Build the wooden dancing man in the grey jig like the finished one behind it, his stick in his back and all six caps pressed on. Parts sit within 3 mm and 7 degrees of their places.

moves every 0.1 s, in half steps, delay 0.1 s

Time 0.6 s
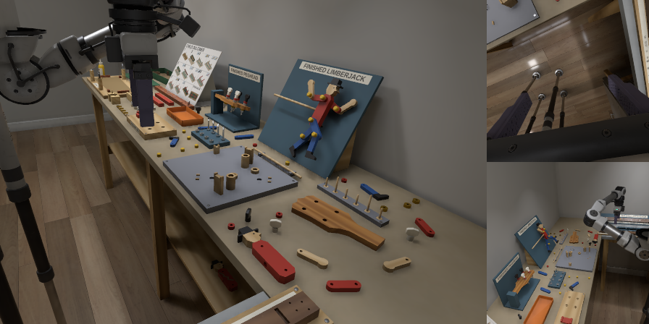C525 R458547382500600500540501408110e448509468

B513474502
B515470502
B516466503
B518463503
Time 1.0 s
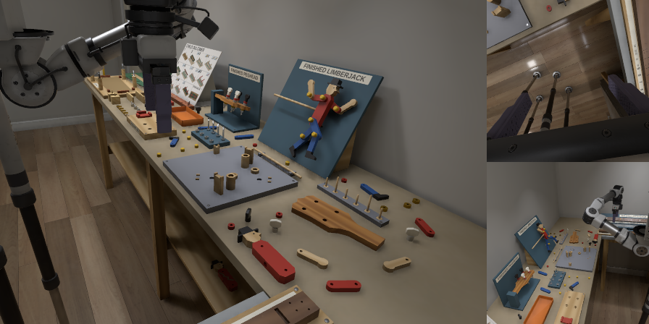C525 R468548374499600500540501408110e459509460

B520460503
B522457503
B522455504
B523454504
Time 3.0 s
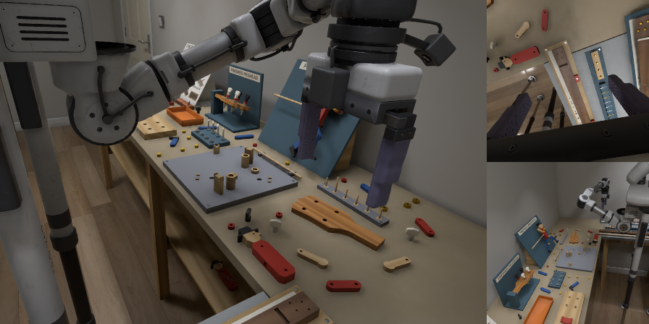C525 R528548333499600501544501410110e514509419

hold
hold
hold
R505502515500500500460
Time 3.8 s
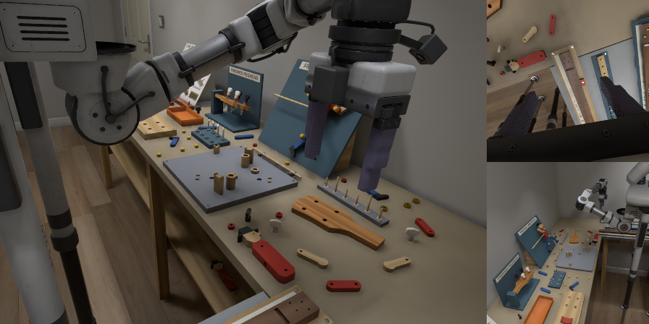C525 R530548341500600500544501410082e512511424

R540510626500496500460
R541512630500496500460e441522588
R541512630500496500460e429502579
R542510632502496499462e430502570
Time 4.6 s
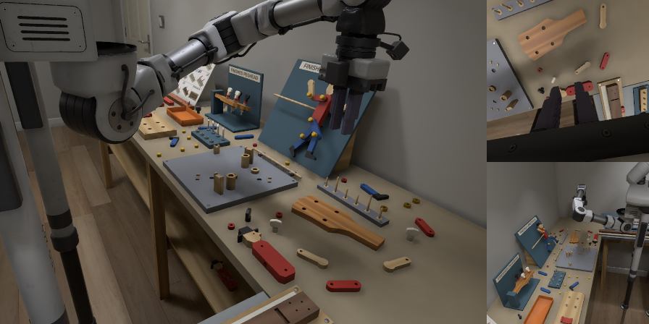C525 R546553393500600500549500413018e489518455

R542510632500496500500e462520531
R542512632500496500500e466510523
R540514628501496497500e466494517
R539528624501496497500e473500514
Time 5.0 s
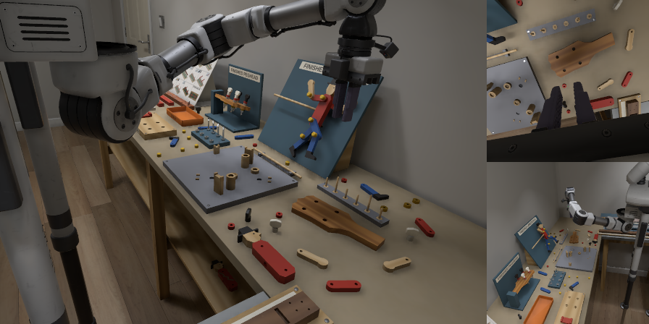C525 R554555419499600499551500414018e480520462

R536548617502496499500
R533580596
R525604574502498499500
R516622550
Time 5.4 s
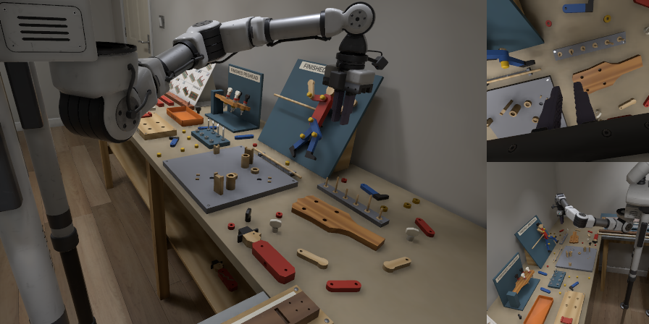C525 R561567441499600500553500415018e476523465

R510630533
R507626519
R505614509500498500500
R501584504
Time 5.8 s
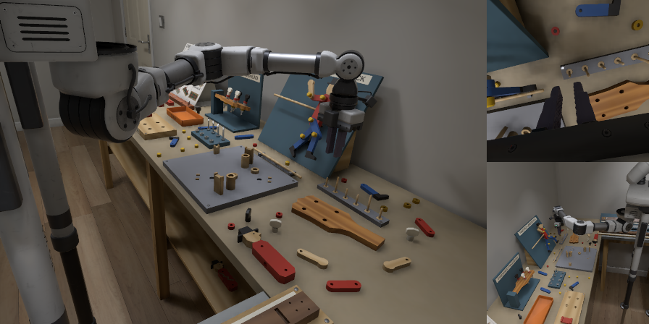C525 R563592447500600500554500416018e476536468

R500554500
R500524500
hold
hold
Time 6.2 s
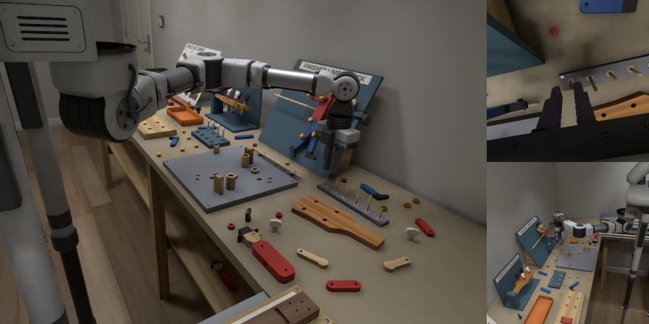C525 R563602447500600500554500416018e476542468

hold
R498514494
R497532491
R497542491
R499538496498500501500
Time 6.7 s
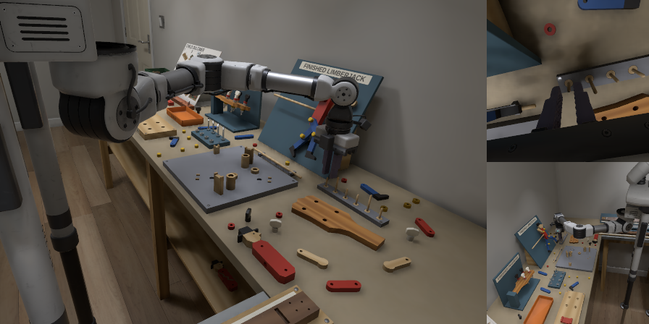C525 R563606446500600500555500416018e476543468

R500526500
hold
R500500500
R500498500500500500482
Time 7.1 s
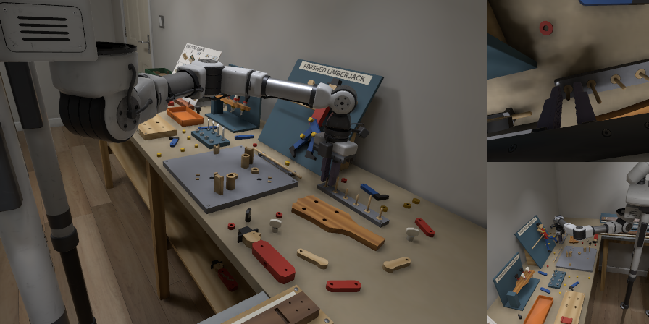C525 R563611446499600499555499416018e476546468

hold
hold
hold
hold
hold
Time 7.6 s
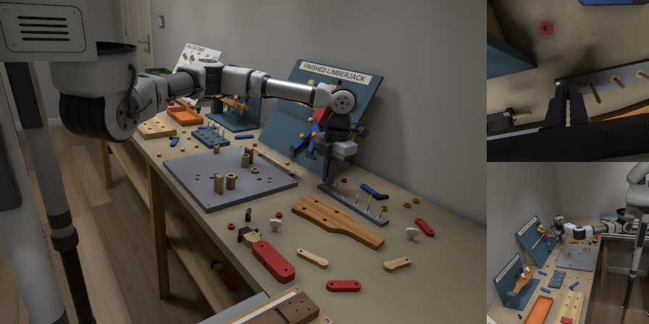C525 R563610446499600499555499416005e476546468

hold
hold
R500486500
R497468499
R491438499
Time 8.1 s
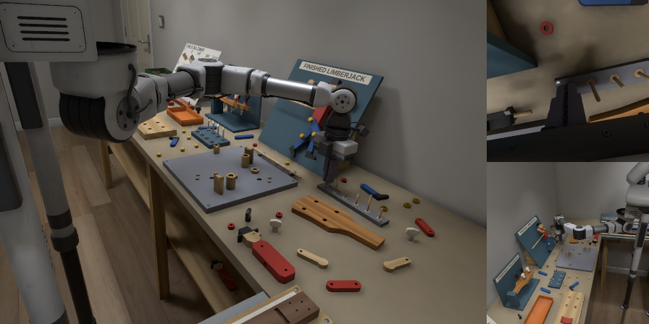C525 R562608446499600499555499416004e476545469

R479416501
R454404502
R424412502
R396438502
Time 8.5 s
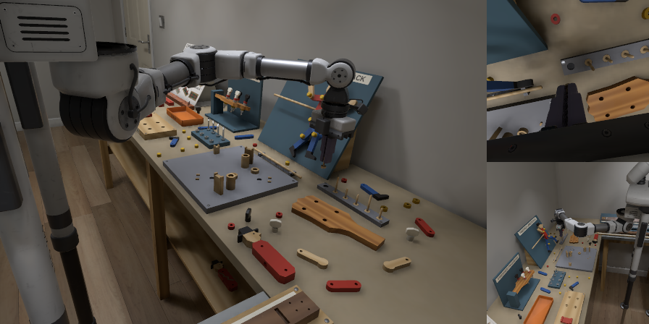C525 R556592446500600499554499416004e471538470

R378466504501500502500
R369488503
R367498504
R367502504e369510508
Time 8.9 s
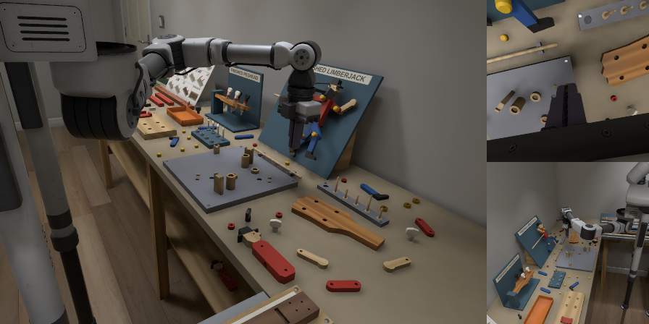C525 R532585447500600500554500416004e450533475

R367502504e368518499
R367504504e362516489
R367508504e359516477
R372524504
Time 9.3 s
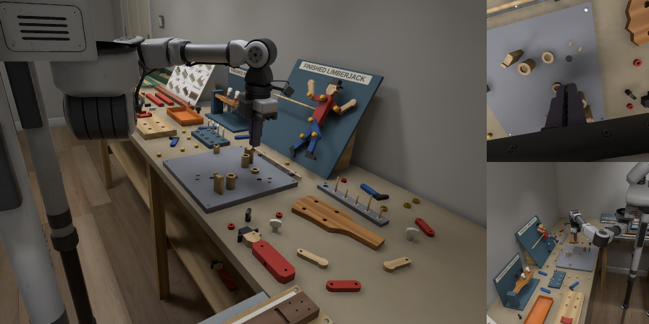C525 R506586447500600500554500416004e424535474

R380540503
R407566502
R439580501
R470570500
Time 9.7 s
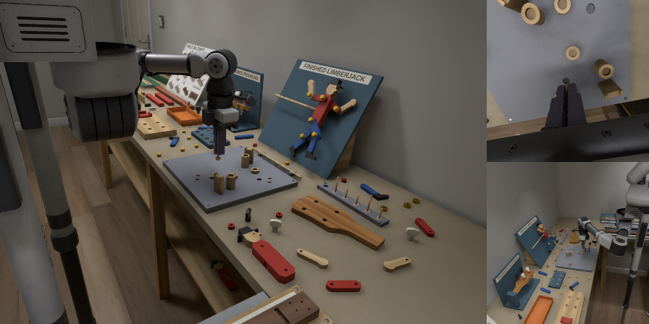C525 R485595448500600500554500416004e398542467

R489548500
R498522501
R500508500
hold
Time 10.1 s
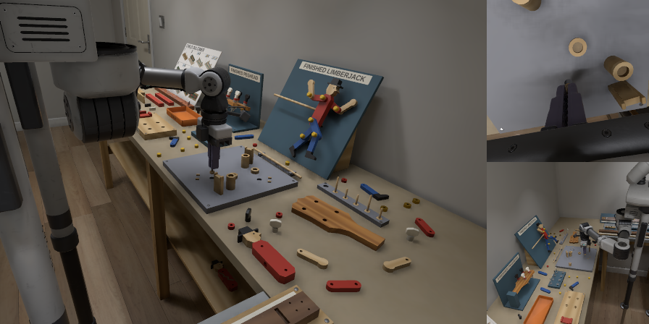C525 R482604448500600500554500416004e394547464

hold
R500512500
R499524498
R499528498
R500522500
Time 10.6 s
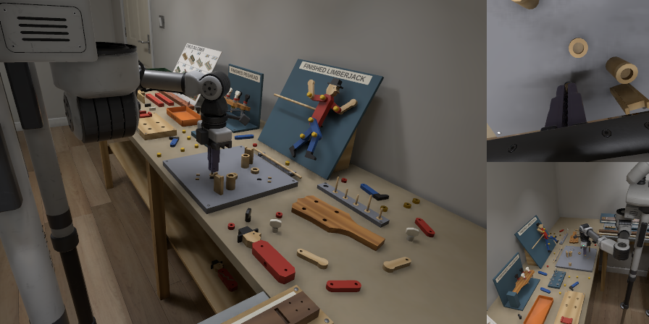C525 R482607447500600500554500416004e394548464

R500512500
hold
hold
R500500500500500500513
hold
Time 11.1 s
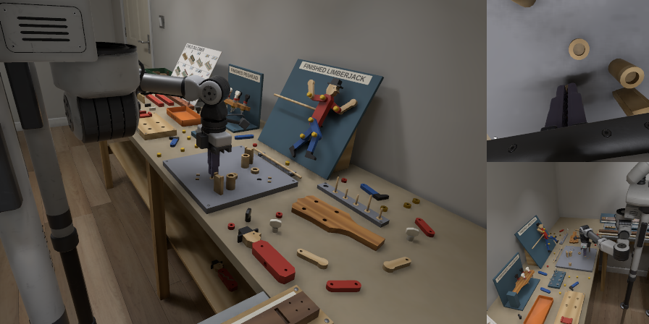C525 R482609447500600500555500416004e394550464

hold
hold
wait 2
R500484500
R504464499
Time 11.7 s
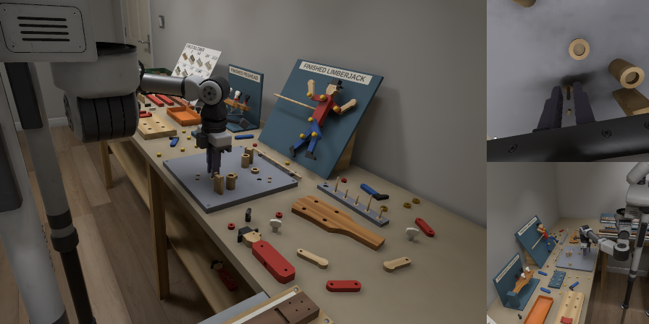C525 R482609447500600500555500416017e394550464

R520434497
R545416494
R582424491
R612446487
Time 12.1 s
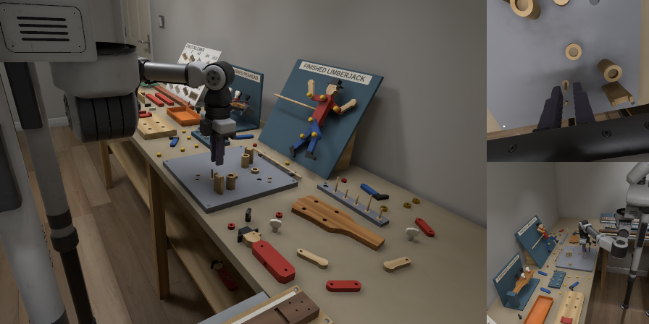C525 R486597447500600500555500416017e399543467

R633472485
R639488485
R641498483
R641500483501500497500
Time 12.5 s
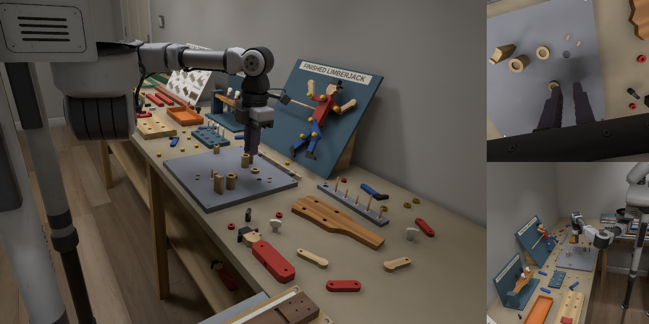C525 R511590445499600500554500416017e427537475

R641500485
R640500487
R640504487
R638510486
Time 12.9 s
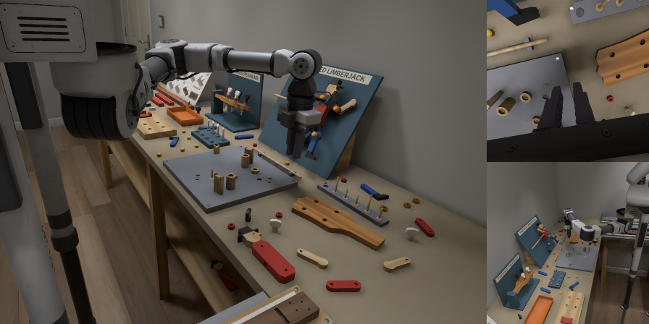C525 R539590441499600500554500416017e455535474

R627526487
R607540491
R566546495
R530542500
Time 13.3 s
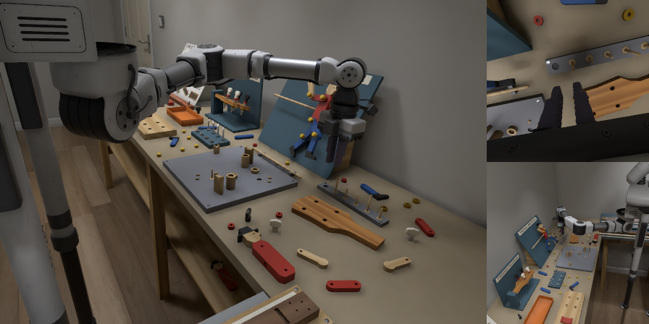C525 R564594438499600500554500416017e479538467

R506528504
R501512502
hold
hold
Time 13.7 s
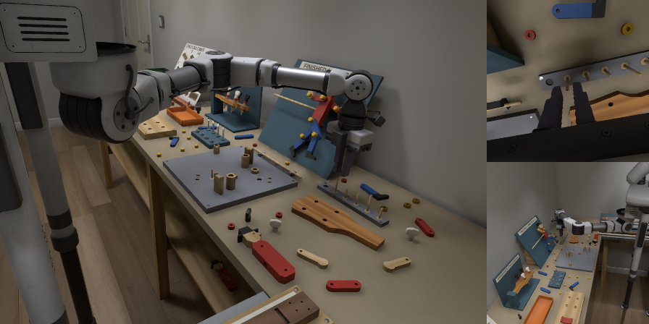C525 R568600438500600500554500416017e482540465

hold
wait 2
R499500503
hold
hold
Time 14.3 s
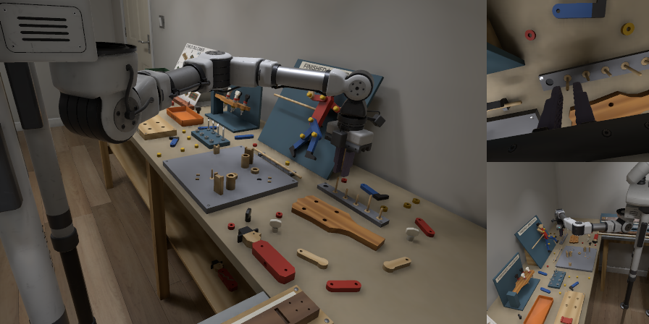C525 R567600439500600500554500416017e482540465

hold
R499508498
R497518499
R498530501
R499536503498500501500
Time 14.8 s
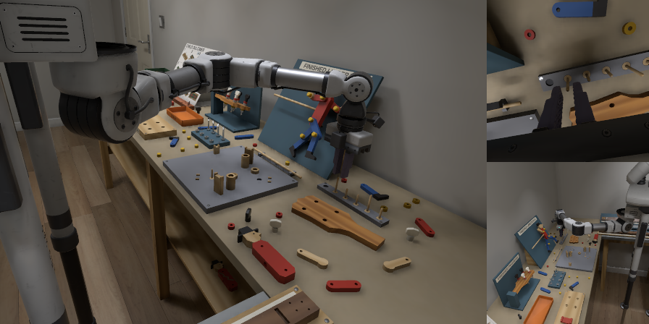C525 R567601438500600500554500416017e481541465

R500534500
R500524500
R500512500
hold
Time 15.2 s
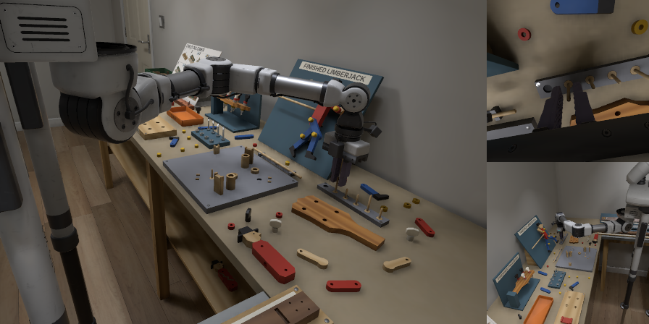C525 R567608439499600499554500416017e481545466

hold
R500500500500500500484
hold
hold
hold
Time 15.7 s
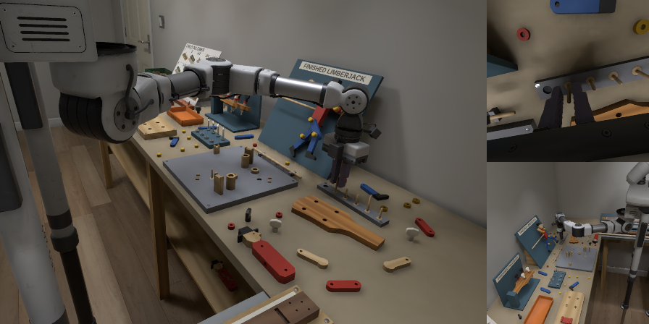C525 R567608439499600499554500416009e481545466

hold
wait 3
R500486500
R497468499
R492434501e492474503
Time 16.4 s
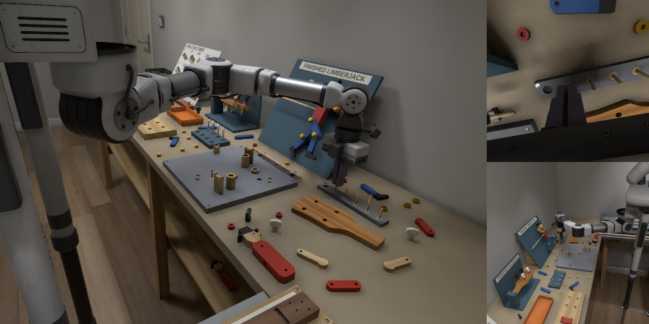C525 R567607439499600499554500416004e481544466

R480410503
R451400507
R419412512
R392440518
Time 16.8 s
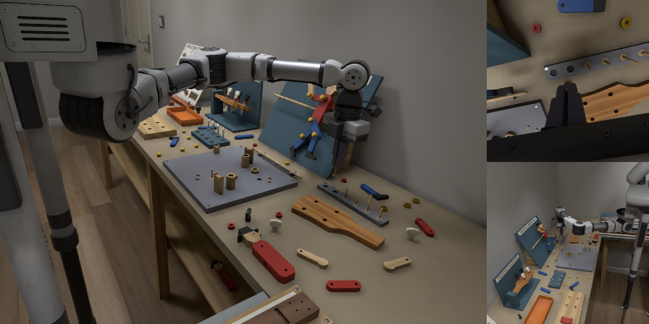C525 R563592439500600499554500416004e477537467

R376468522
R367490521
R365498522
R365502522
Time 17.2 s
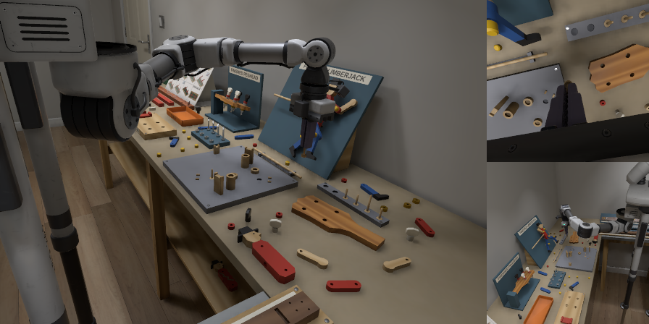C525 R539583443500600500554500416004e455533474

R365506522
R367518521
R375534520
R400560517
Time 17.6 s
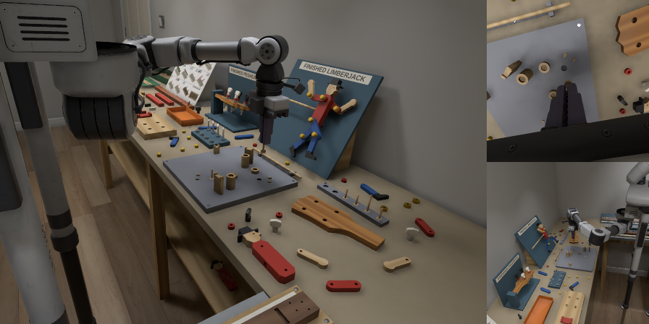C525 R513584447500600500554500416004e428535475

R429578511
R463570505
R485548501
R496524501
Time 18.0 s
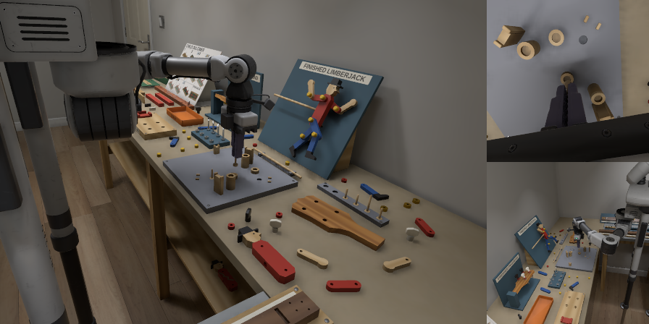C525 R498597449500600499554499416004e410543472

hold
R500500500502500499500
hold
hold
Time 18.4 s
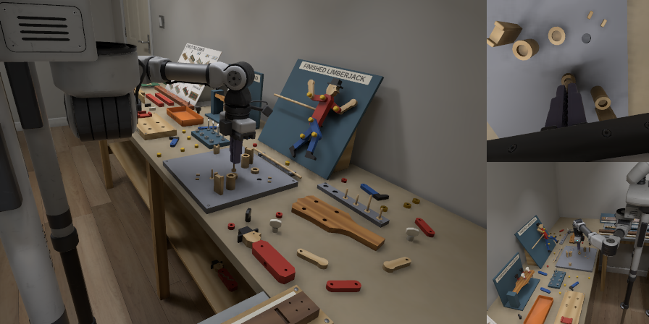C525 R497600449500600500554500416004e410545472

R500510500
R499520498
R497522499
R498518501
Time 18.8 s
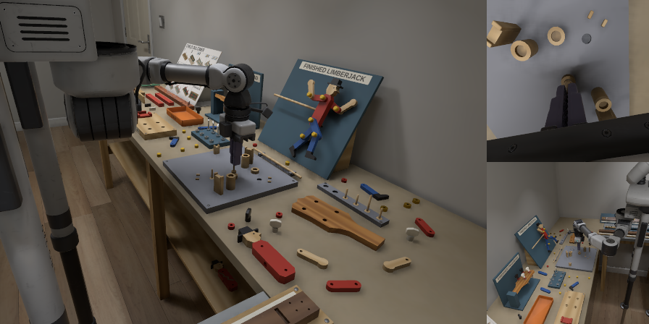C525 R497601449500600500554500416004e410545472

hold
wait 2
R500500500500500500513
hold
hold
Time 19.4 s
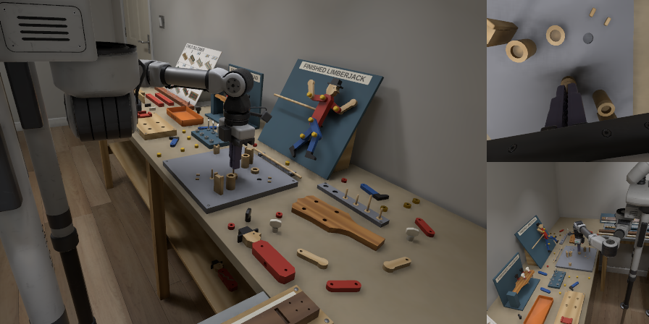C525 R497604449500600500554500416004e409547471

hold
hold
hold
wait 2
R500486500
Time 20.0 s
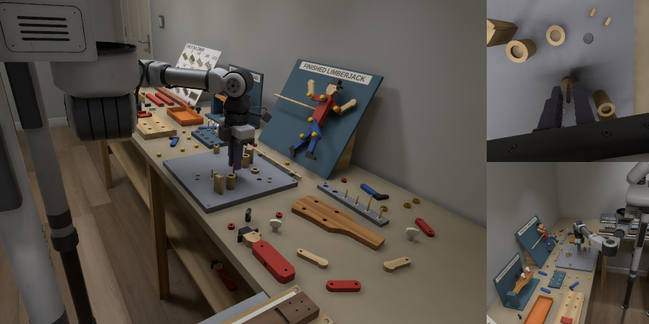C525 R497604449500600500554500416017e409547471

R506470498
R525448493e533482509
R548436487e563472515
R582444481
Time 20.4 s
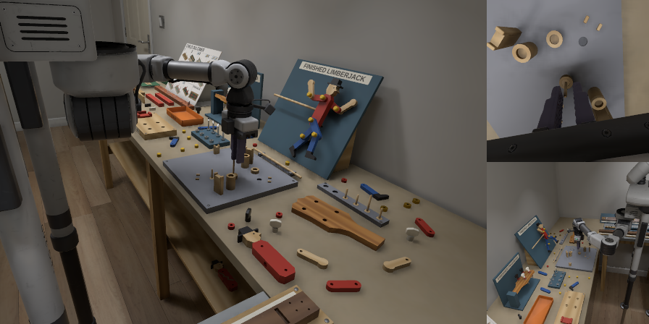C525 R500596449500600500554500416017e412544472

R607464473
R625482469
R629494468
R627498468
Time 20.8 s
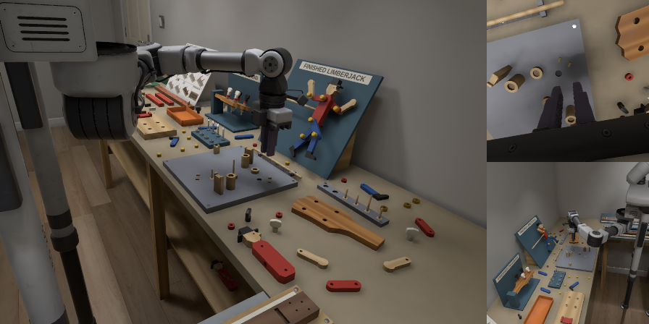C525 R525590443499600500554500416017e442538476

R627500468
R627500468
R628504470
R626512471
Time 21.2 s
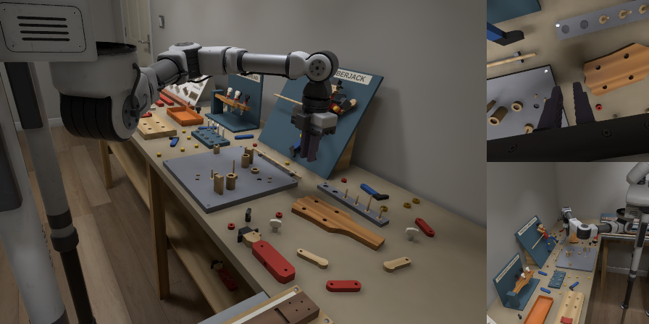C525 R547590437499600500554500416017e461537473

R620526473
R600548476501500497500
R573566484
R538562494
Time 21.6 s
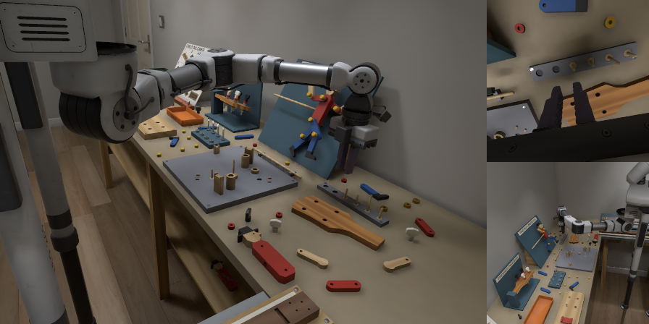C525 R569596432499600500554500416017e484539464

R515546501
R501524502
hold
hold
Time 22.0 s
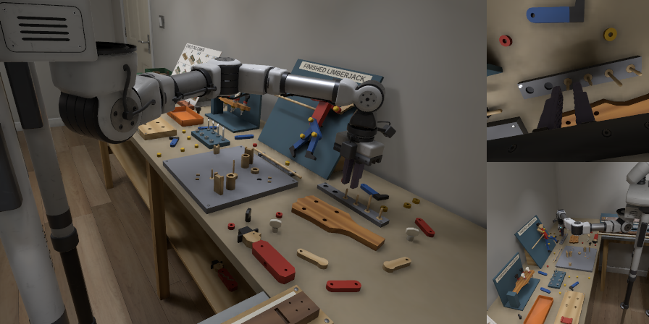C525 R572604431500600500554500416017e488544462

hold
R501512502
R500524500498500501500
R498534501
R498530501
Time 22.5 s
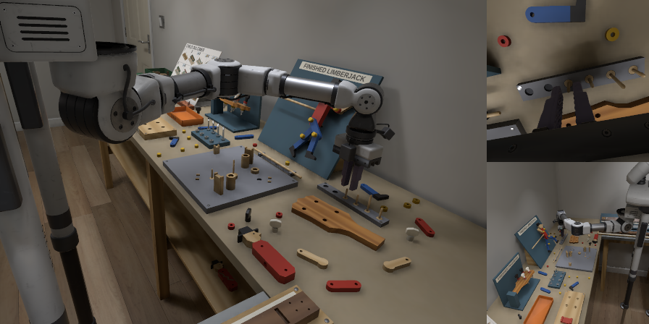C525 R572606431500600500554500416017e488545462

R498520501
R500508500
hold
R500500500501500502484
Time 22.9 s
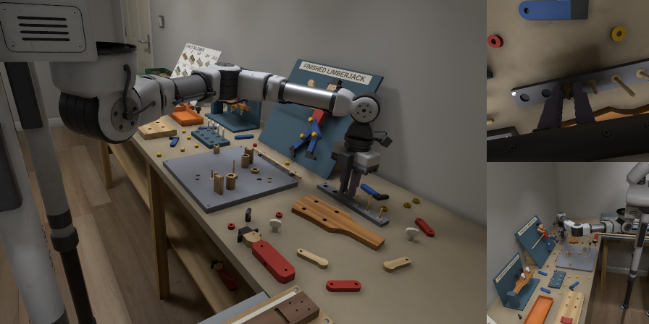C525 R572611431499600499554500416017e487547462

hold
R500500500500500500500
hold
hold
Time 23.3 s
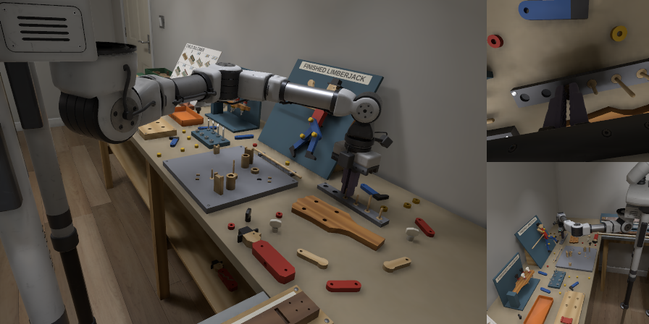C525 R572611431499600499554500416004e488547462

hold
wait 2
R500484500
R500466500
R492434501
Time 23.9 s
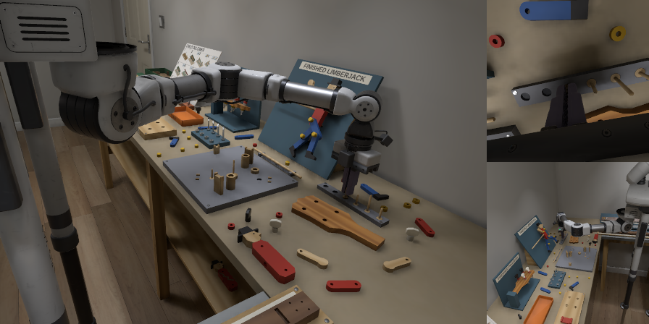C525 R572609431499600499554500416004e488547462

R477410500
R449400501
R419412504
R389442506e409478542
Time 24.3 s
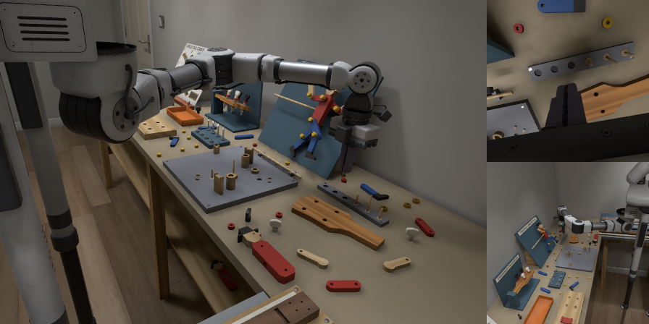C525 R563590432500600500554500416004e480536466

R374470506
R366490506
R364498507
R362502506
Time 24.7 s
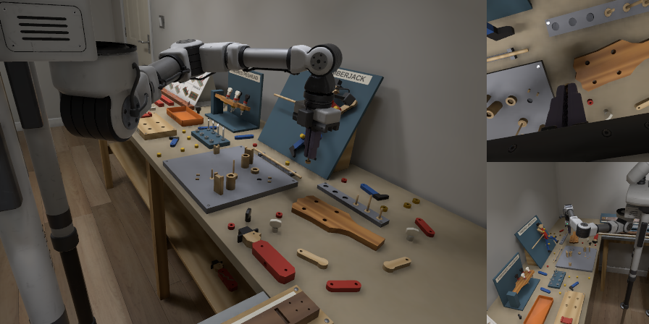C525 R540585433500600500554500416004e463535472

R362504506
R363506505
R366512506
R379528506
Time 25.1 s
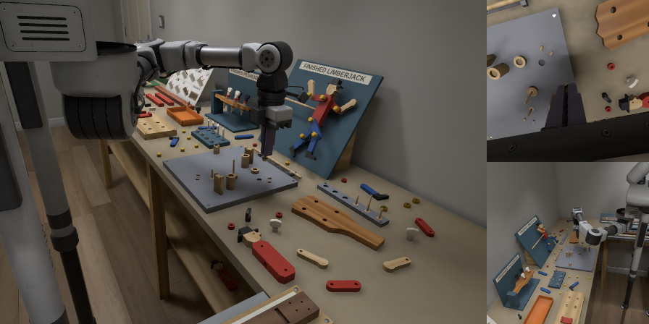C525 R513586434500600500554500416004e437536476

R400542505
R437546504
R473540501
R494524500
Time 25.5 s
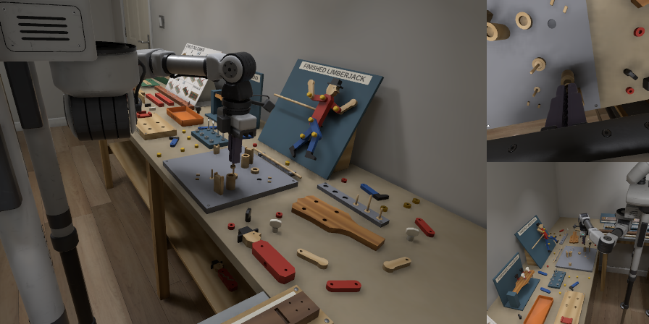C525 R496593435500600500555500416004e415542473

hold
hold
hold
R500510500
R498518501
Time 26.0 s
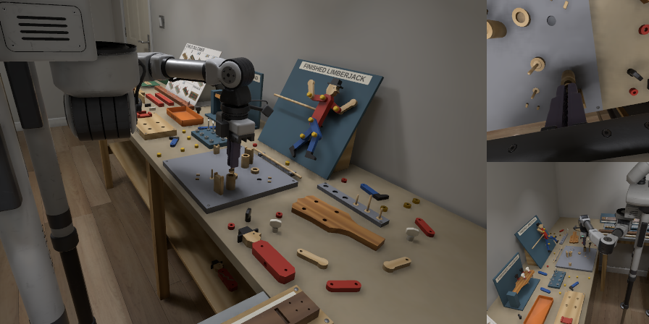C525 R496595435500600500554500416004e415543473

R497522499
R497518499
R500510500
hold
